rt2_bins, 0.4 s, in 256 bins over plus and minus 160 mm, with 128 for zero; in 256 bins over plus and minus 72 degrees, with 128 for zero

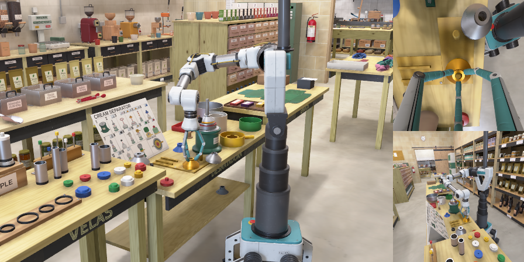R 397 41 52, 0 0 -100, -57 82 0, 28, tips 0 -20 199, 18 11 199, -17 10 199. Base. Camera 128 1944 773, 12 -95 -29, -99 -13 0

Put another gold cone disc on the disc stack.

0 128 127 151 128 128 128 235 128 128 128 128 128 128 129 128 128 128 128 128
